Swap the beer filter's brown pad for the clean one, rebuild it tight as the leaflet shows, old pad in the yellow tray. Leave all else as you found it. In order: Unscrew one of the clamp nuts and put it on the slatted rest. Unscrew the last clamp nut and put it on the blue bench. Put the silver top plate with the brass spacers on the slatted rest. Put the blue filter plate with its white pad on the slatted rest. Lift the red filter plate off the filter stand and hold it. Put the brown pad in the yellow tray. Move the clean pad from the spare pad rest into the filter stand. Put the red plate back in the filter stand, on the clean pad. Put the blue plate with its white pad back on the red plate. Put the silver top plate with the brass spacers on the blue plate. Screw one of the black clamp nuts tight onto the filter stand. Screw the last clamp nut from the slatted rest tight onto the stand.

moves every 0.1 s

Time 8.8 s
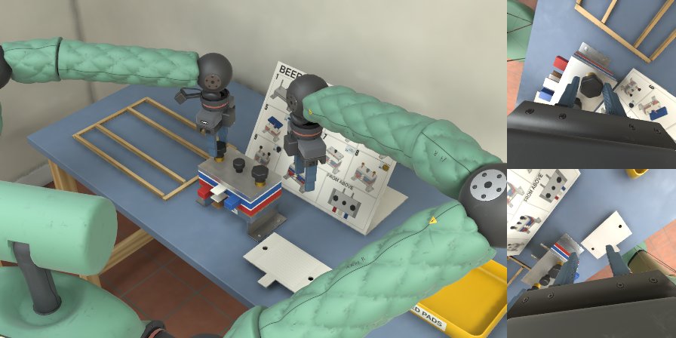C539 R525731522500600500528500404052e581651411 L475745570500600500544500590050e349677559

hold
L499499500500509500500
L499499500500529500500
L499499500500547500500e504519508
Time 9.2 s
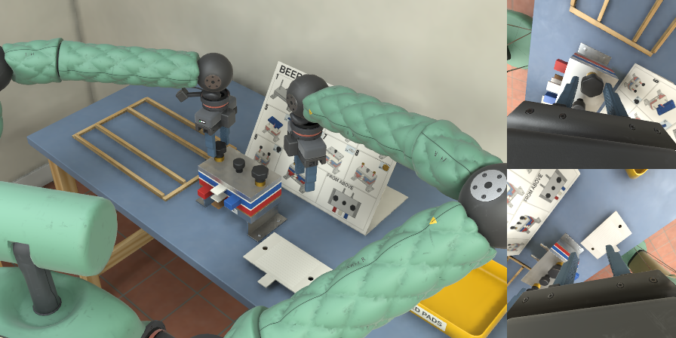C539 R525731522500600500528500404052e581651411 L475745570500600500561500580047e349679560

L499499499500553500500
L499499499500554500500e504519508
L498499499500555500500
L499498499500555500500e504519507
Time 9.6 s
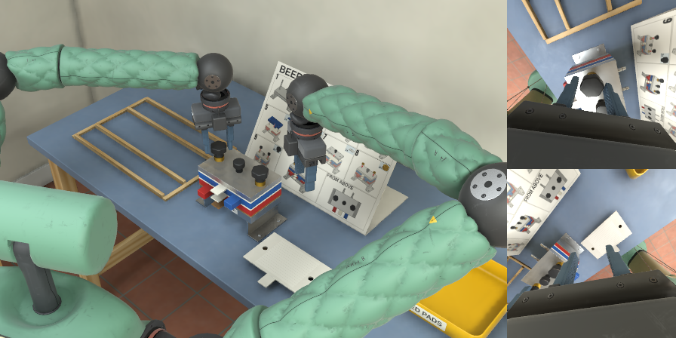C539 R524731522500600500528500404052e581651411 L475745570500600500597500523047e349686562

L498499499500555500500
L499498499500555500500e505518506
L498499500500555500500
L499499500500555500500e505516505
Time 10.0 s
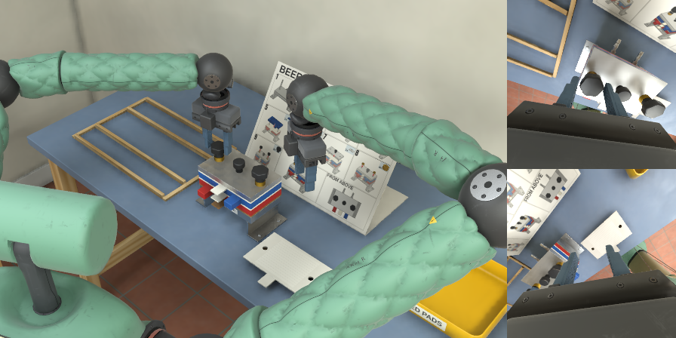C539 R525731522500600500528500404052e581651411 L475745570500600500578500438047e349693564

L499499499500556500500
L499499499500554500500
L499499499500554500500e504514504
L498499500500554500500
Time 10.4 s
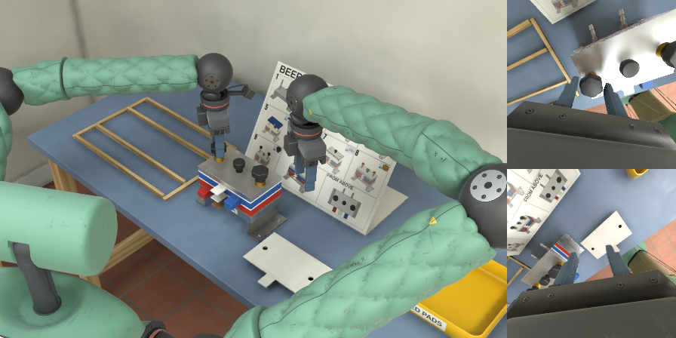C539 R525731522500600500528500404052e581651411 L475745570500600499508500400047e349698566

L499497499501554500500
L499499499501554500500e505515504
L499499499500556500500
L498499500500555500500e505513503
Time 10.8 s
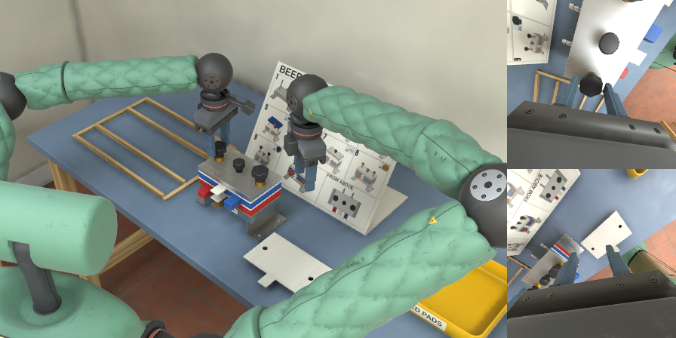C539 R525731522500600500528500404052e581651411 L475745570500600500434500425047e350703567

L499499499500555500500
L499498499500556500500e506513503
L499499499500555500500
L499499500500555500500e503511502
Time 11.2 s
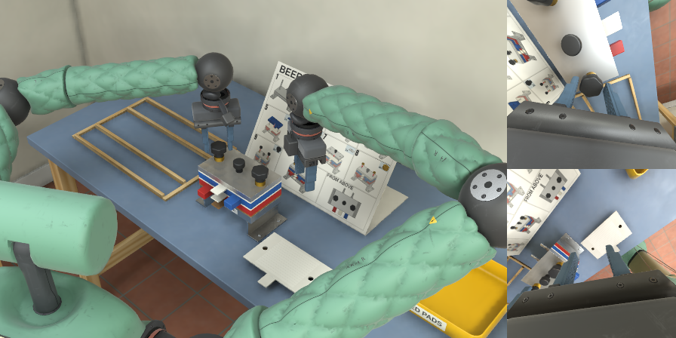C539 R525731522500600500528500404052e581651411 L475745570500600500400500496047e350708568

L498499499500554500500
L499497499500554499500
L499498499500555499500e504511502
L499500500500546500500
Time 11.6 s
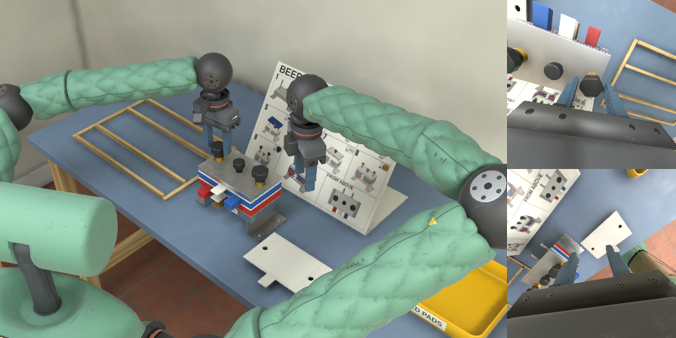C539 R524731522500600500528500404052e581651411 L475745570500600500428500569047e351712569

L499498499500525500500
L499499499500508500500
hold
hold
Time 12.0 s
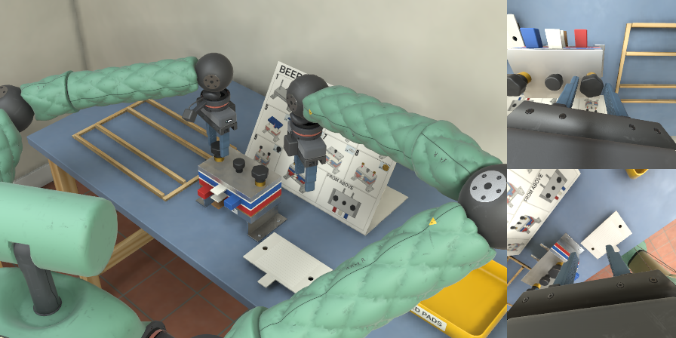C539 R525731522500600500528500404052e581651411 L475745570500600500445500583047e351712569

L498498499500500500482
hold
hold
hold
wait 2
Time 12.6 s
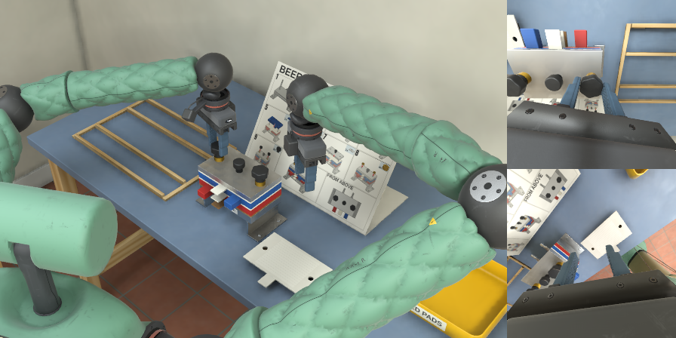C539 R525731522500600500528500404052e581651411 L475745570500600500445500584040e351712569

L499499500500491500500
L499499500500471500500
L499499500500453500500e503496500
L499499500501446500500
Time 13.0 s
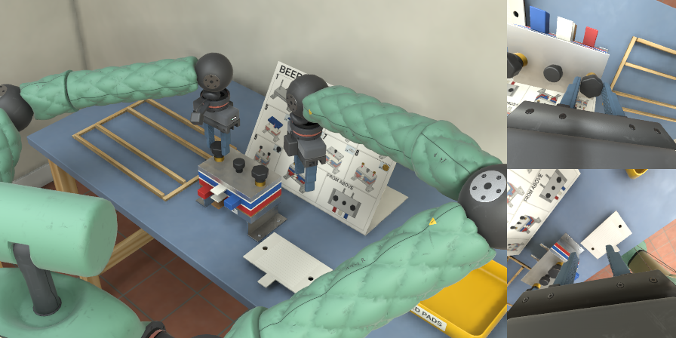C539 R524731522500600500528500404052e581651411 L475745570500600500419500558040e351711569

L499499500501444500500e501492499
L498499500500444500500
L498499500500445500500e503493499
L498499500500446500500
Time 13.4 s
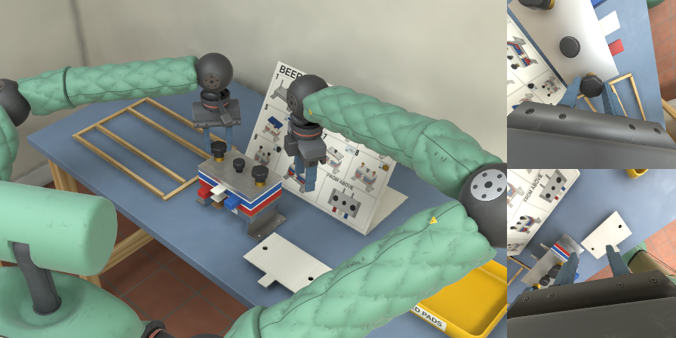C539 R525731522500600500528500404052e581651411 L475745569500600500402500481040e350707568

L498499500500446500500e502490498
L498499500500444500500
L497499500500444500500
L497499500500445501500e502491498
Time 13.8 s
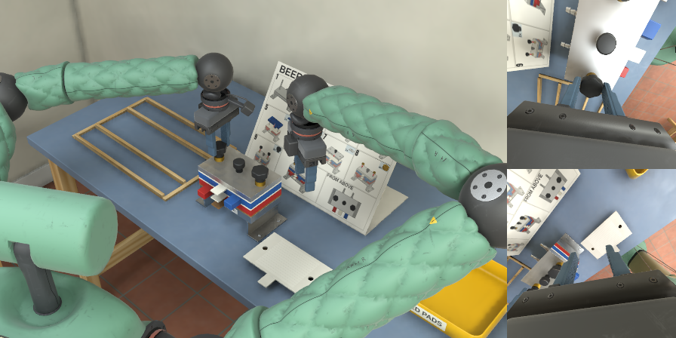C539 R525731522500600500528500404052e581651411 L476745570500600500445500416040e349703567

L497499500500444501500
L497499499500445501500
L497499499500445501500e503491498
L497499499500446501500
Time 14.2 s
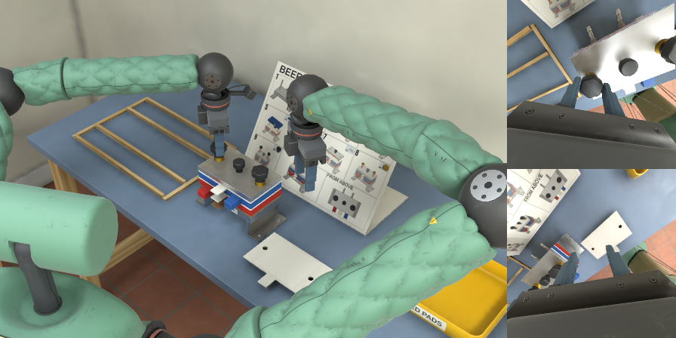C539 R525731522500600500528500404052e581651411 L476745570500600500522500402040e349698566

L497499499500444500500e503488497
L497499498500445500500
L497499498499445500500e504489497
L497499498499446500500
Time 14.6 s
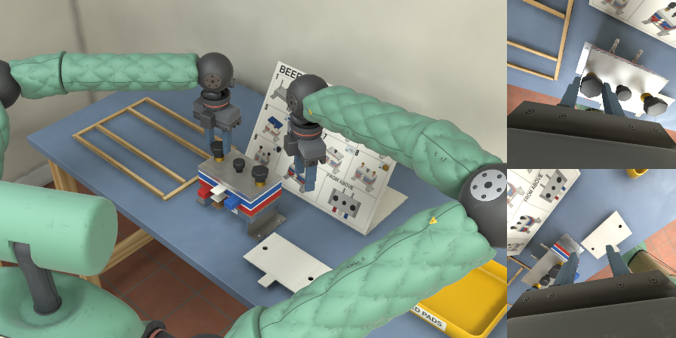C539 R524731522500600500528500404052e581651411 L475745570500600500586500449040e349691564

L497499498499445500500
L497499498499446500500e504489497
L498499498499446500500
L498499497500445500500e505487496
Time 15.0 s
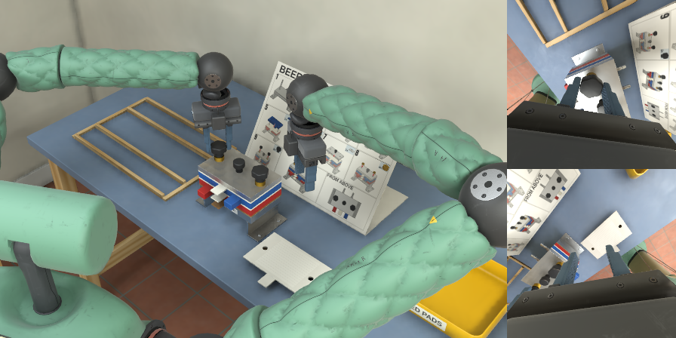C539 R524731522500600500528500404052e581651411 L475745570500600500596500527040e349685562

L498499498500445500500
L499499498500445500500e506486495
L499499498500454500500
L499499498500475500500
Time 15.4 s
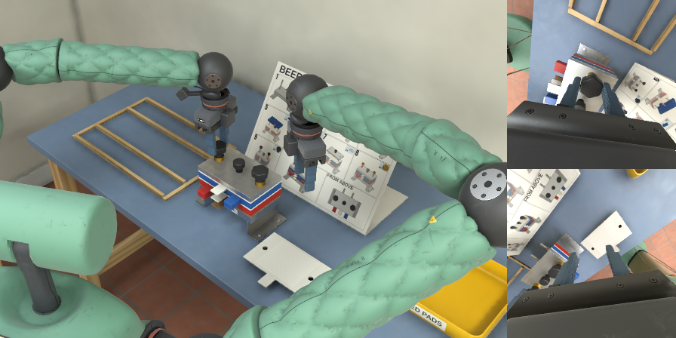C539 R524731522500600500529500404052e581651411 L475745570500600500550500586040e349678559

hold
hold
hold
L499499498500501500510
L499499498500501500507
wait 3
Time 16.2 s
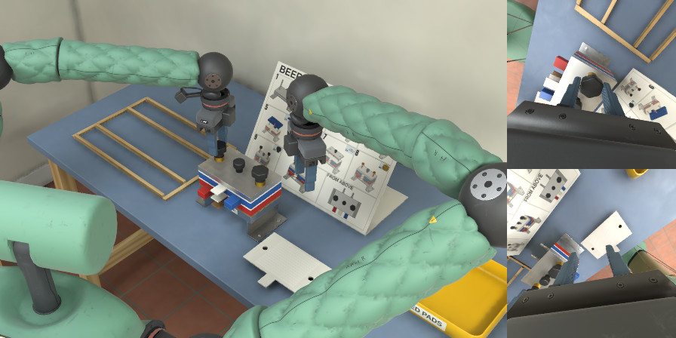C539 R525731522500600500528500404052e581651411 L475745570500600500544500590040e349678559

hold
hold
hold
L499498500500508500500
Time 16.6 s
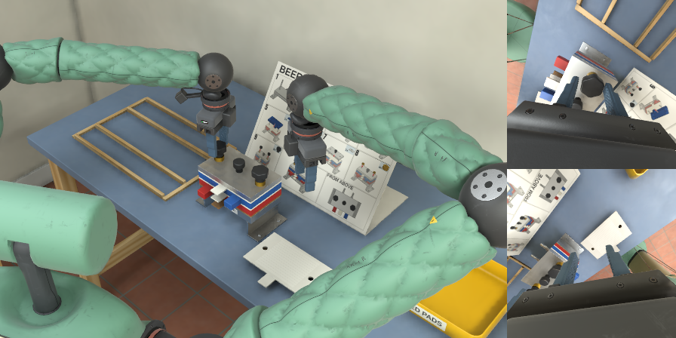C539 R525731522500600500528500404052e581651411 L475745570500600500546500589047e349678559

L499498500500529500500e503512505
L499499499500547500500
L499499499500554500500e503521508
L498499500500554500500
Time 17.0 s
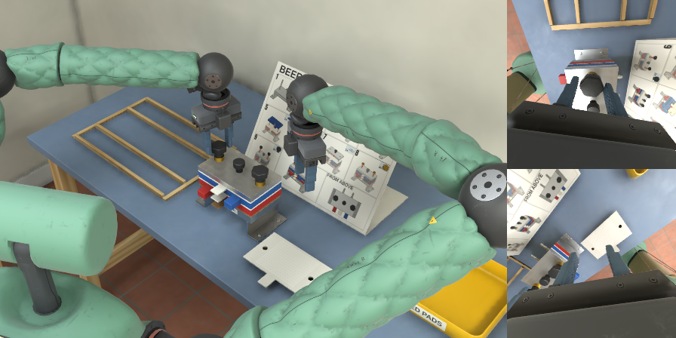C539 R524731522500600500528500404052e581651411 L475745570500600500591500541047e349683561

L498499499499554500500e503519507
L499499499500554500500
L499498499500554500500e504519507
L499499499500555500500
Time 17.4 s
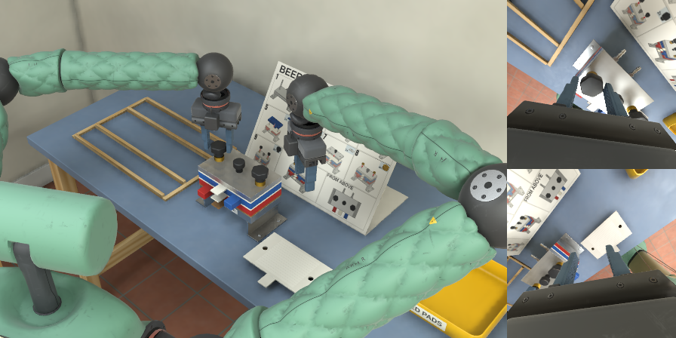C539 R525731522500600500528500404052e581651411 L475744570500600500593500463047e349690563

L499499500500555500500e504518506
L499499500500554500500
L498498499500554500500e505516505
L498499499500554500500
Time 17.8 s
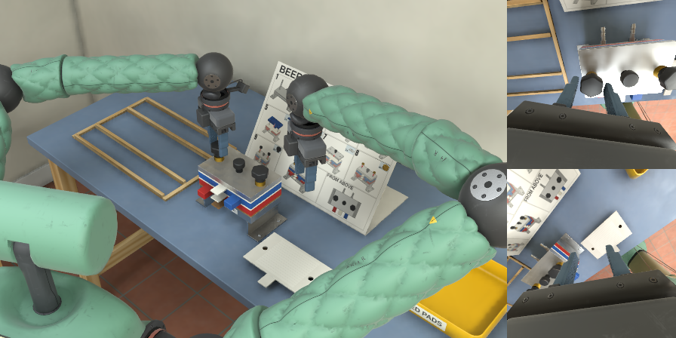C539 R525731522500600500528500404052e581651411 L475745570500600500547500412047e349696565

L499499499500554500500e505514504
L499499499500554500500
L499498500500555500500e505515504
L499499500500555500500
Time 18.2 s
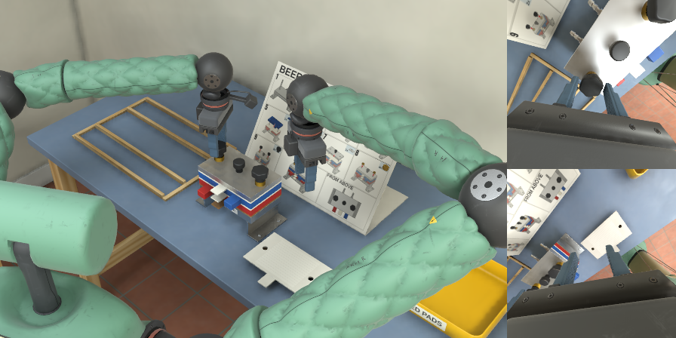C539 R525731522500600500528500404052e581651411 L475745570500600500469500405047e349701567

L499498499500555500500e505513503
L499499499500554500500
L499499499500555500500e505513503
L498499499500554500500
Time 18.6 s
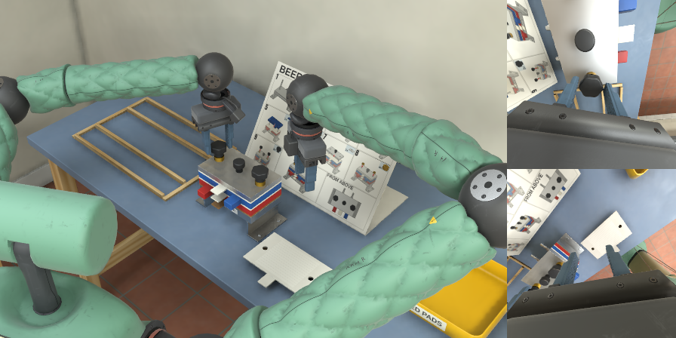C539 R525731522500600500528500404052e581651411 L475745570500600500410500457047e350706568

L498498499500554499500e503510502
L499499499500555500500
L499498500501555500500
L499499499500555500500e504512502
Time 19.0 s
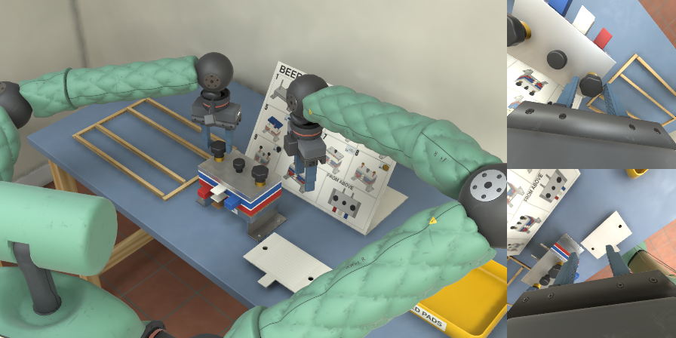C539 R525731522500600500528500404052e581651411 L475744570500600500410500544047e351710568

L499499499500555500500
L499499499500546500500
L499498500500526500500
hold
